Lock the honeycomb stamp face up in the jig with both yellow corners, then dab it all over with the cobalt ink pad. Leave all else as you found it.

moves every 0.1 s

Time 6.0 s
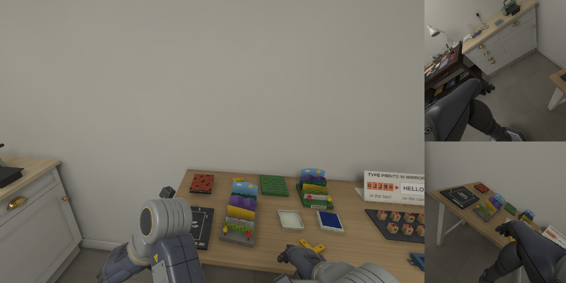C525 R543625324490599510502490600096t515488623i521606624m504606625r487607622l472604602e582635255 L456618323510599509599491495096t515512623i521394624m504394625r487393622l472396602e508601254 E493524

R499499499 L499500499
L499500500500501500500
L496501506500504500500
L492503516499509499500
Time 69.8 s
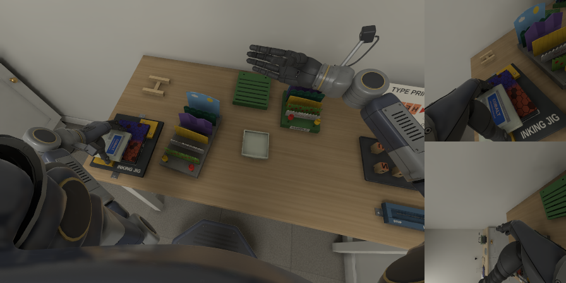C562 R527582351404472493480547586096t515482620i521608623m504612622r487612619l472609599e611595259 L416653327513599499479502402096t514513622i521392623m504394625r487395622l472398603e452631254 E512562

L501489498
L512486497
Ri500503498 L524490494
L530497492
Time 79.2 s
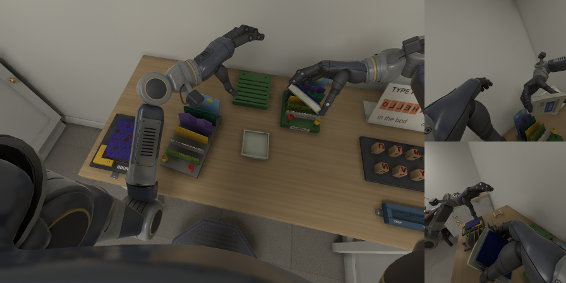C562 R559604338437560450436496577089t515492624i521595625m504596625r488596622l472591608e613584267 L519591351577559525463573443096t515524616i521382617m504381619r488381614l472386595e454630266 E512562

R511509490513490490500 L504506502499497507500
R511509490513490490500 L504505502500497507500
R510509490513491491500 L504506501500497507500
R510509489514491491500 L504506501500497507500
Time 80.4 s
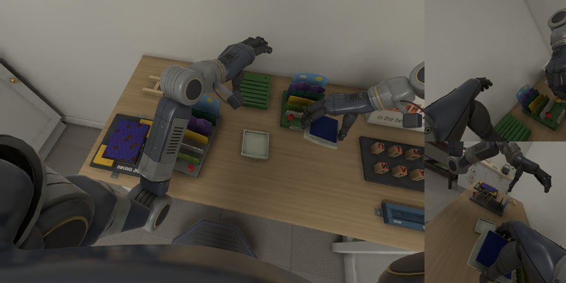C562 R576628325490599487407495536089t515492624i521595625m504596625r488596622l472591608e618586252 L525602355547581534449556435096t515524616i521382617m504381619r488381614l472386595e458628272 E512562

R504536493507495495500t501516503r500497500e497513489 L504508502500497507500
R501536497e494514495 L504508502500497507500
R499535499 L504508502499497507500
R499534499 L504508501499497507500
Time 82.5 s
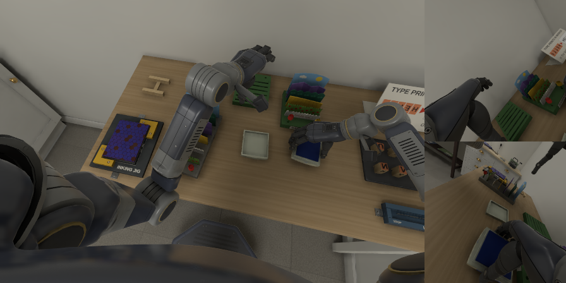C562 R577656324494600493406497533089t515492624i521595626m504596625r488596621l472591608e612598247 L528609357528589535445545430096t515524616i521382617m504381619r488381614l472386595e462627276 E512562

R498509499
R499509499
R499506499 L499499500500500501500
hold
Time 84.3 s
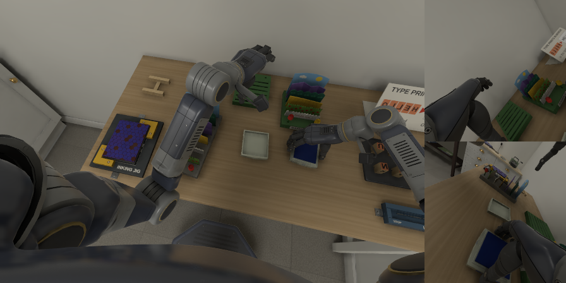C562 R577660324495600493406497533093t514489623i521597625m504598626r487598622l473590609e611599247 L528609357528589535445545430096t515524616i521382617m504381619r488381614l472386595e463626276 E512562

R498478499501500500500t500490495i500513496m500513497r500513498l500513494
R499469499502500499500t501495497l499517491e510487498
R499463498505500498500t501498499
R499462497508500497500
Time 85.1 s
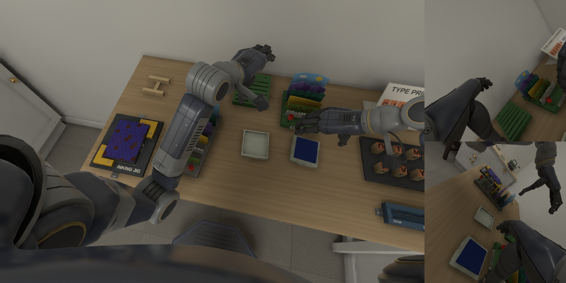C562 R577632324505597522405498532096t515483621i521610621m504611623r487611620l473605602e616594235 L528609357528589535445545430096t515524616i521382617m504381619r488381614l472386595e463626277 E512562

R498476497514500495500e499500481
R498479497513500496500l500503498e498502483
R498486498509500497500l500503498
R499492499505500498500
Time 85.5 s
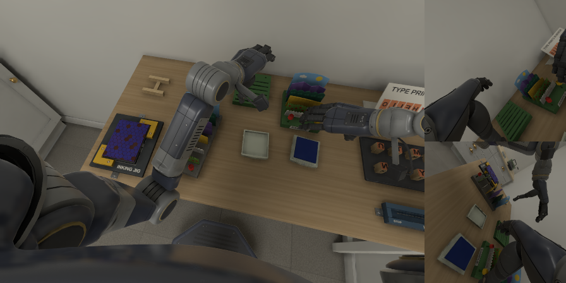C562 R577624324510592537405498532096t515483621i521610621m504611623r487611620l472608600e616594228 L528609357528589535445545430096t515524616i521382617m504381619r488381614l472386595e463626277 E512562

R499496500
hold
hold
hold
R499499498
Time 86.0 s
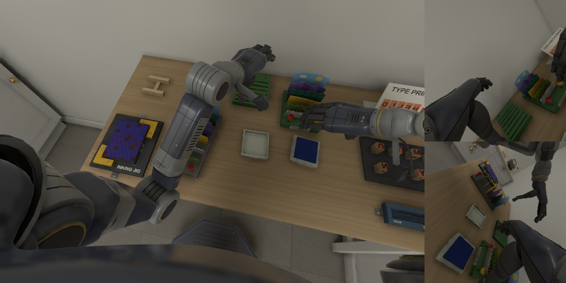C562 R577624324511592538405498532096t515483621i521610621m504611623r487611620l472609599e616594227 L528609357528589535445545430096t515524616i521382617m504381619r488381614l472386595e463626277 E512562

hold
hold
hold
hold
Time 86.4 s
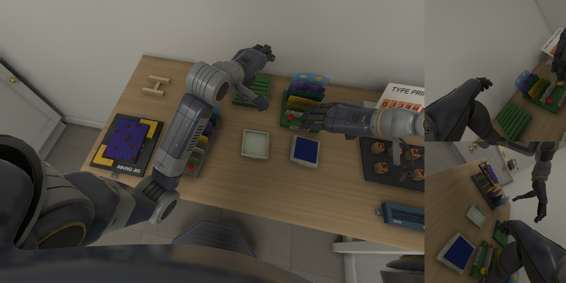C562 R577624324511592538405498532096t515483621i521610621m504611623r487611620l472609599e616594227 L528609357528589535445545430096t515524616i521382617m504381619r488381614l472386595e463626277 E512562

hold
hold
hold
hold
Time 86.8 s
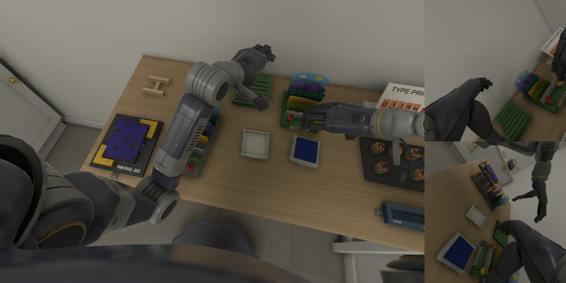C562 R577624324511592538405498532096t515483621i521610621m504611623r487611620l472609599e616594227 L528609357528589535445545430096t515524616i521382617m504381619r488381614l472386595e463626277 E512562

done
